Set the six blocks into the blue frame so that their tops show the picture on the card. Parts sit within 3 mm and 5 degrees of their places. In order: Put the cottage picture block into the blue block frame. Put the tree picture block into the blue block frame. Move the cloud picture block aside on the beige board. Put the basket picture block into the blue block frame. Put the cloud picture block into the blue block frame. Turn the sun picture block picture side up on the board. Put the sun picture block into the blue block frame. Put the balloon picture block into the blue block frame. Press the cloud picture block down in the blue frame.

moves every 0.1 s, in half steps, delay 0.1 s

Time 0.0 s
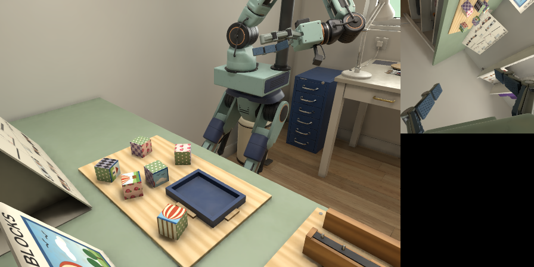C528 R542542467401516499494459409138e586473528

hold
B501501500
B503504500
B505509500
B508513500
B511517500
B514521500
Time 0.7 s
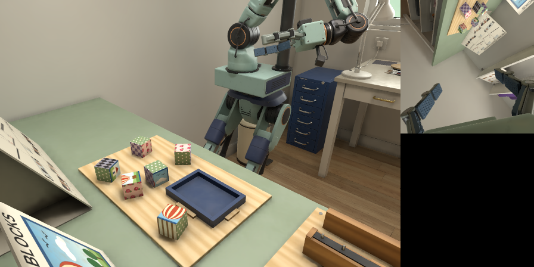C528 R543542462401516499494459409138e587473522

B516525499
B517528499
B519530500
B520532500
B522534499
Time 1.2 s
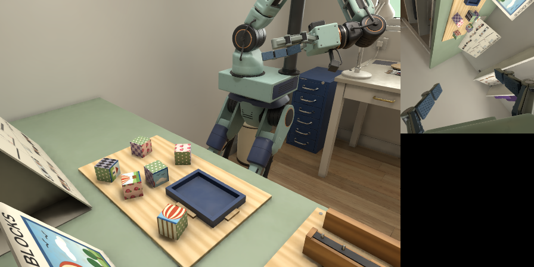C528 R546543447401516499494459409138e590473508

B523536499
B523537500
B523538500
B524537499
B523536499
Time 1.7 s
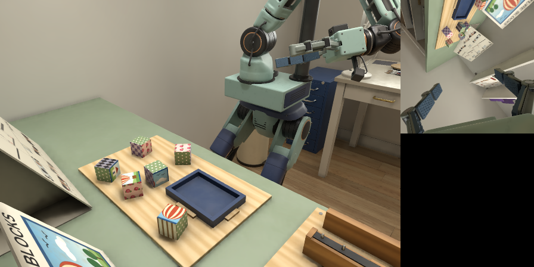C528 R551542424401516499494459409138e595473485

B522535500
B521534500
B520532500
B519529499
B517526499
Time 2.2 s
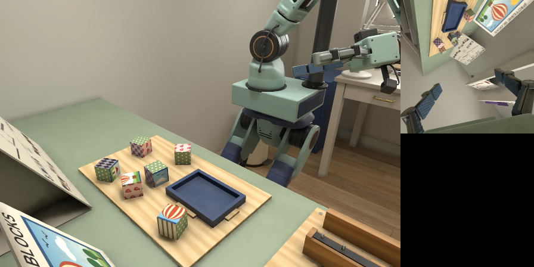C528 R555543402401516500494459409138e599473463

B514523500
B512520500
B510516500
B508512500
B505507500
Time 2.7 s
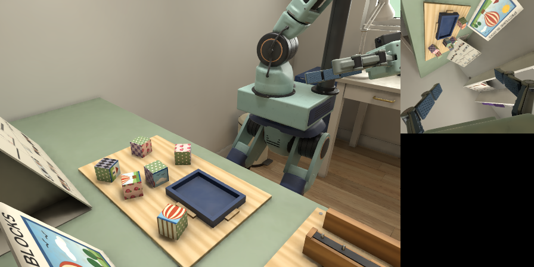C528 R558543388401516500493459409138e602473449

B502503500
hold
hold
hold
R493502501496502498500
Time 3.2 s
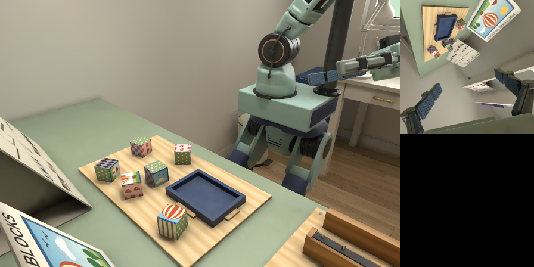C528 R559542386401516500494459409138e603473447

R483506502489504497492
R470510503478506496500
R459514505471508494487
R453516505468508494500
R450516504466510493494
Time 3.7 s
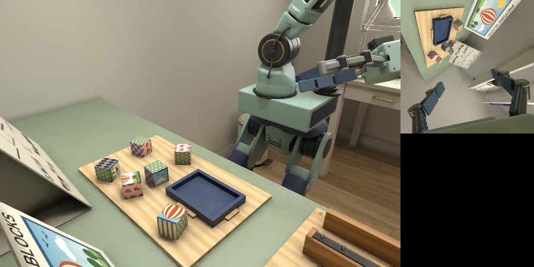C528 R552545386402519501488446417125e601472447

R450518504465512491500
R449518506464512492492
R450518504465512494500
R450518504466512493493
R450518504466512493500
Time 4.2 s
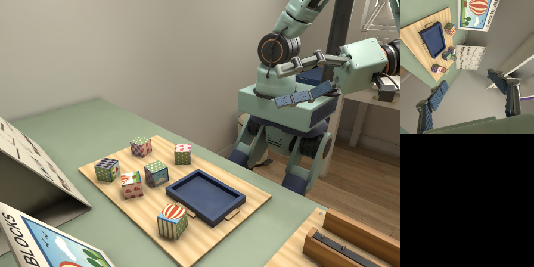C528 R538550388404527504476423441112e596470447

R450518507465514494493
R450518507465514494500
R451518509466514493493
R451518509466516493500
R450518507466516495493
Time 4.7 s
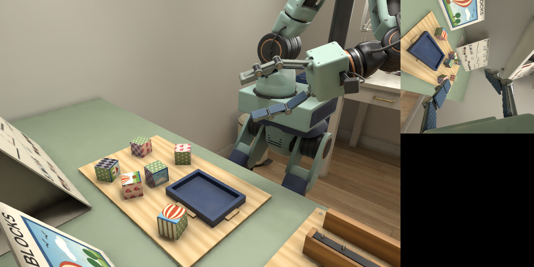C528 R525555389406535507465410473094e591468446

R450518507468516497500
R450520507468518494493e493500493
R450520507468516494500
R451518509466518495493
R451518509468518497500
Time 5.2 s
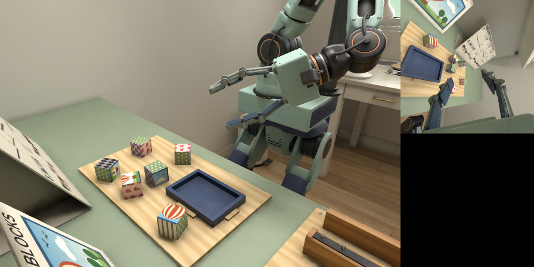C528 R510560391410542510459409508081e588468444

R450518507469518496493
R450518507469518496500
R449518509468520497495
R450520507468522497500
R453518507469520496500
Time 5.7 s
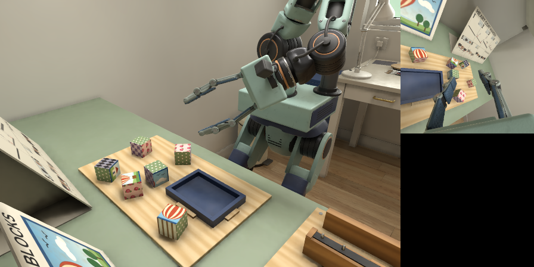C528 R495566393414549513462420546064e584470438

R451518509469520496500
R450520510470522497500
R450520507470522497500
R450518507469522498500
R451518509470524497500
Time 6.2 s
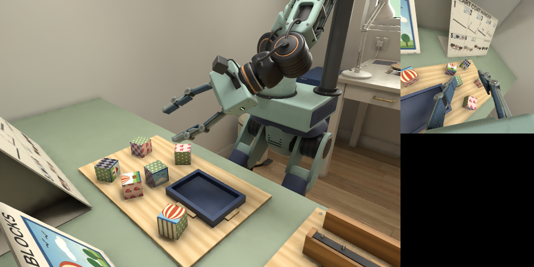C528 R481571395418556516472438574064e580472432

R449520509470524497500
R449520509472524498500
R450518510472524498500
R450518507472524498500
R450516504473524500500
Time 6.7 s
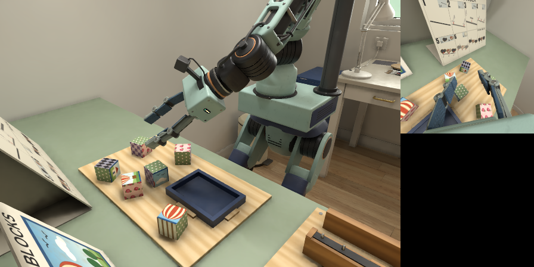C528 R469576398423561518489460591064e574475426

R450516504473526500500
R449518506472526498500
R449520506473526500500
R452522506476526500500
R457530506476524500500
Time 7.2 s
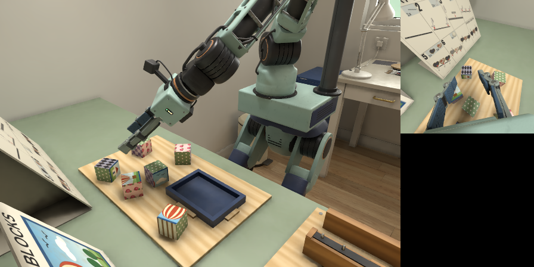C528 R454581399429567520513484598064e564480419

R464538505479520500500
R477534504486514499500
R489524502492508500500
R496512501
hold
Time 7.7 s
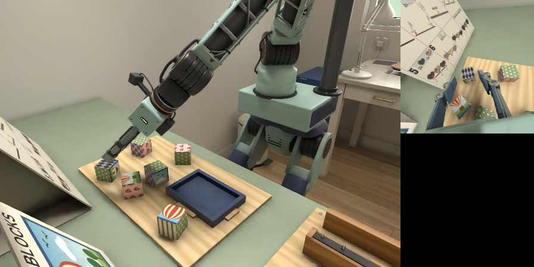C528 R446589400432571521530500595064e556485414

hold
R500500500
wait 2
R499508501
R494518503
R488532505
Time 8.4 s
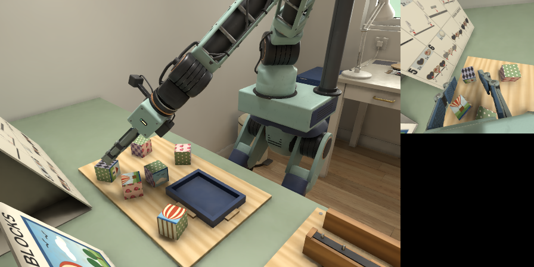C528 R446590400432571521530500595064e556486413

R484540506
R483544508499502499500
R484542506
R487534504
R491524502500500500468
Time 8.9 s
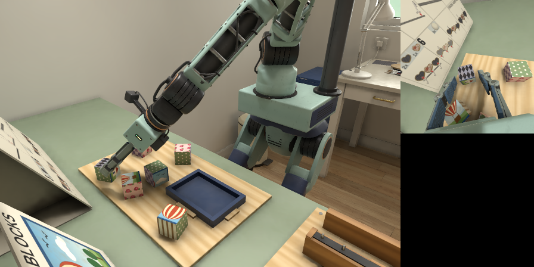C528 R442601402433571522531500595064e552493408

R496512501
R499506501
hold
hold
hold
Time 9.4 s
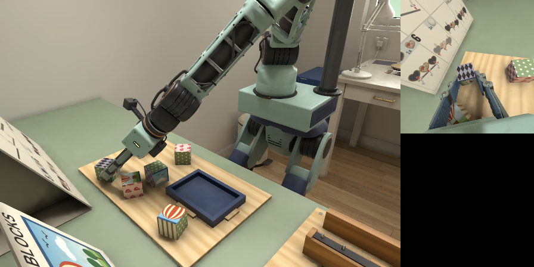C528 R441604402433571522531500595044e550496406

hold
R499488501
R499472501
R500448500501496499500
R501430501504490496500
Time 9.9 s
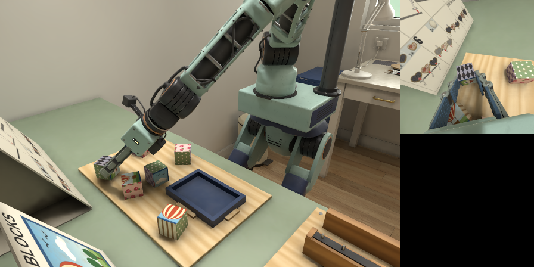C528 R440602402433571522531500595044e550494408

R507430499510484491500
R511442498515478489500
R520464493516472488500
R530486489518470487500
R536496489518470487500
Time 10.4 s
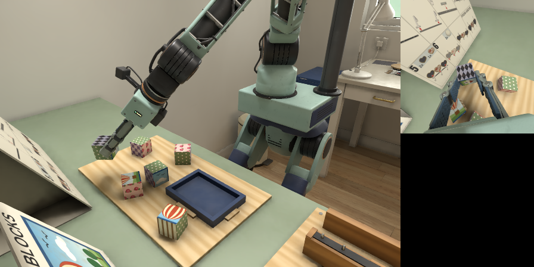C528 R443586402435574517513489599044e550480421

R536498489516470488500
R536498489516468488500
R536498489516468488500
R536498489515468489500
R536498489515468489500
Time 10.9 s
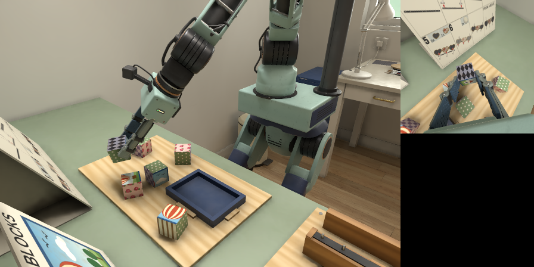C528 R453585399440579511481473594044e550473430

R536498489515468489500
R536500489515468489500
R536500489515468492500
R537498491515466492500
R536498489515466492500
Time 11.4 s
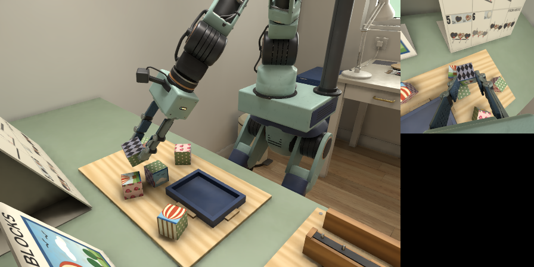C528 R463585396445583505452463579044e550468437

R534500491517468492500
R535500488519468494500
R536498486517468495500
R535498488517470495500
R535498488519470497500
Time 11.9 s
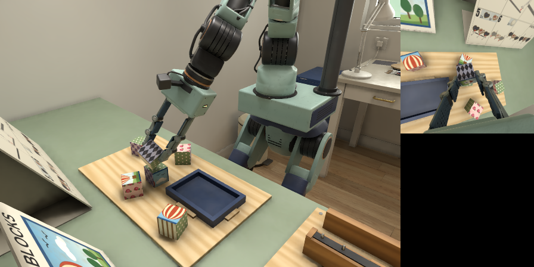C528 R473585393448586501428456553044e551466442

R536500486521470497500
R536500486521470497500
R535500485523470496500
R535498485523472496500
R535498485524474497500
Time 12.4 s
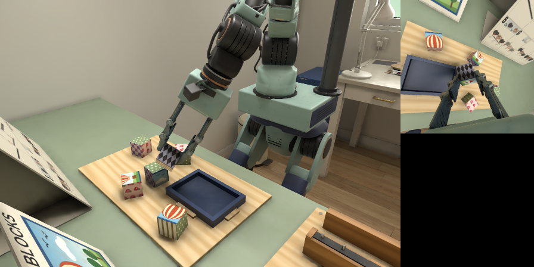C528 R483584389451587504415451520044e552465442

R538500485526474499500
R538500482527474497500
R536500484529476496500
R535500485529478496500
R536500484529478496500
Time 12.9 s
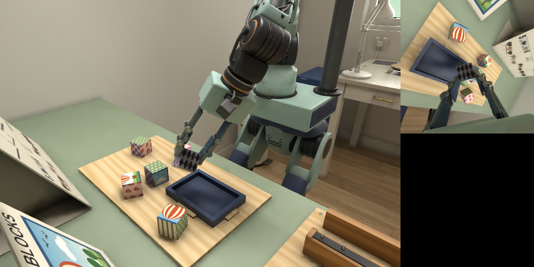C528 R493584385451586514413453487044e553468438

R536500481529478496500
R535500482530478495500
R535502482532480493500
R538500482532482493500
R538500479532482493500
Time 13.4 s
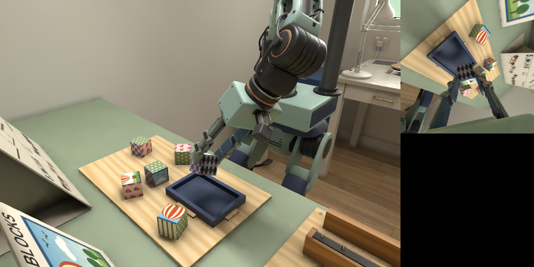C528 R504584380451582530417467455044e554475426

R535502482530482492500
R532506482532484490500
R531512483532484490500
R522530486529486490500
R512544492523488493500
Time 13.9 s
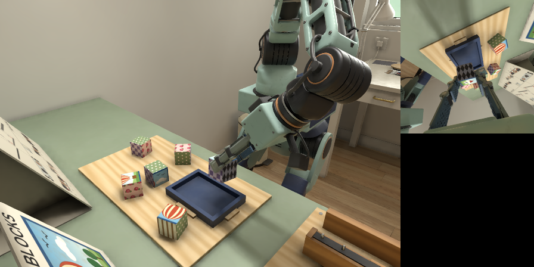C528 R513585375451575544424488436044e555483416

R504540496514492495500
R501528499507496496500
R500514500
hold
hold
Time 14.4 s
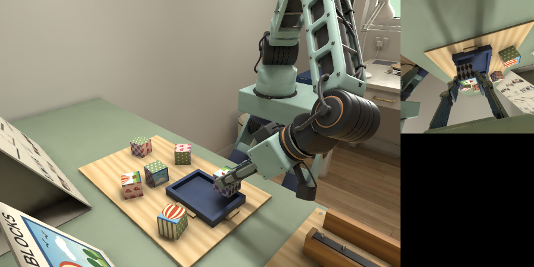C528 R514594374452571551428500431044e554492409

R500500500
hold
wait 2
R496506496501500501500
R490514492501500504500
R492522494
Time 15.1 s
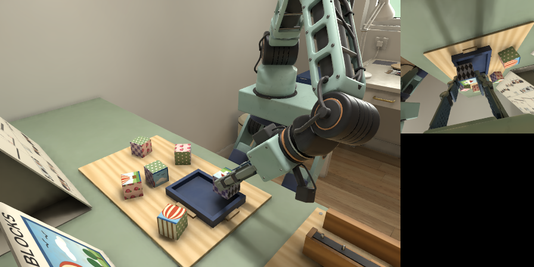C528 R514595373451571551427500431044e554492408

R499526499
R503522500
R506518500
R504512499
R501506499
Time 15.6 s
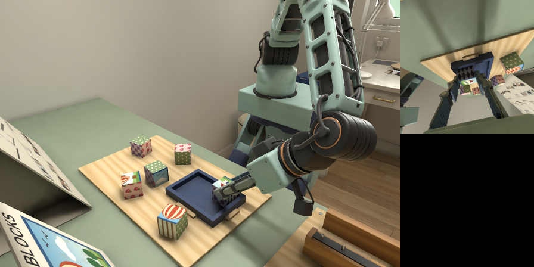C528 R514601373451570551428499431044e554496405

hold
R500502500
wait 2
R500504500500500500511
hold
R500502500
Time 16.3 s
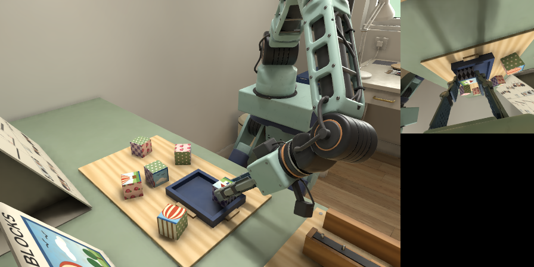C528 R514601373450570551428499431045e554497405

hold
R500492500
R500482500
R499466501497500500500
R495452507494504500500
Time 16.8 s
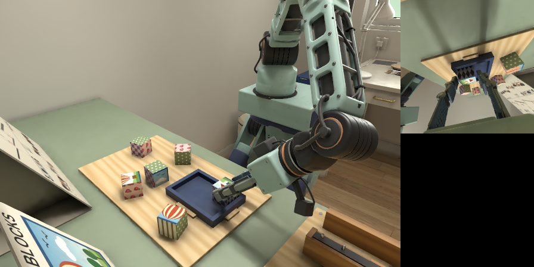C528 R514599373450570551428499431055e554496406

R488452516489508499500
R477468529482514498500
R467480538475518496503
R459490545470520497503
R459496547470522497500
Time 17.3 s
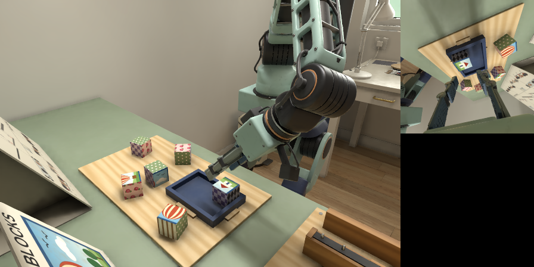C528 R509590379456578545421491439057e551483417

R461496549470522497500
R459496547470522497500
R459496547470522497500
R458498549470520497500
R459496550470520497500
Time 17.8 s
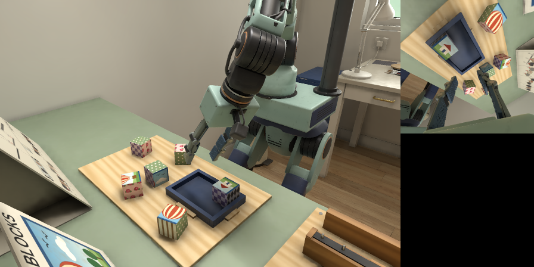C528 R496589393467591527410478463058e546469438

R461496549470520497503
R458498549469522496500
R459498550469522496500
R461498549472520496500
R461498549473520497500
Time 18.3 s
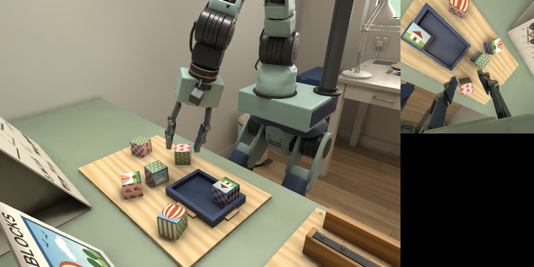C528 R486588405473596507404474487061e545463452

R461500549470522497500
R462500548470520497500
R461500549470520497500
R461502549470522497500
R461500549470522497500
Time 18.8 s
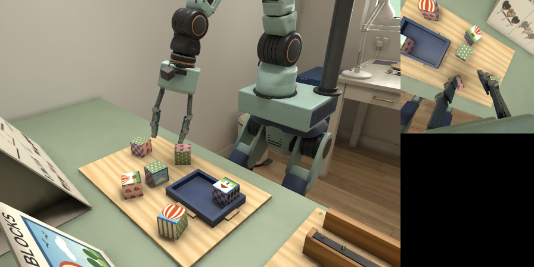C528 R475588419476596485403478512061e544460465

R461502549470520497500
R461502549470520497500
R462502550470522497500
R462502550470522497500
R465506545472520498500
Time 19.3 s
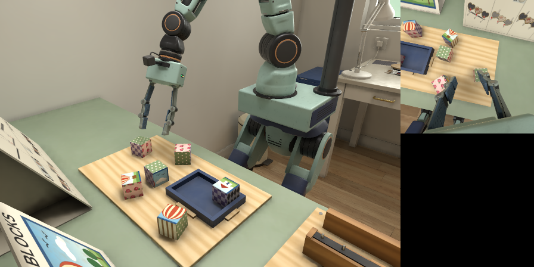C528 R464589432474589464408488537061e538460476

R467510538473518497500
R474512528477516499500
R484514515486510499500
R494510505493506501500
R497506500
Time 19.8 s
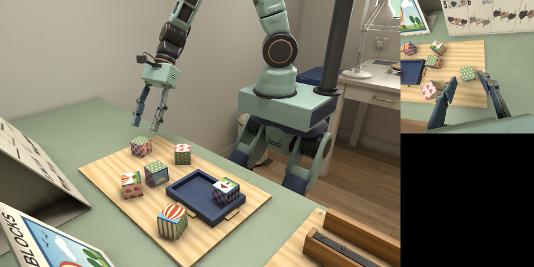C528 R456591441469580449415500552061e528464485

R500502500
hold
hold
hold
R499510499
R497522494e478510496
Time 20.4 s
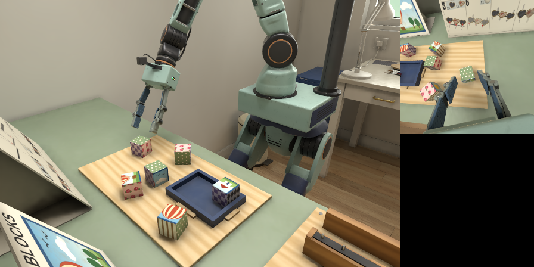C528 R456592441468580449415500553061e528464485

R496538490e462518499
R495546488e454524506
R496540493501500499500e461522508
R500530494501498499471
R502516496
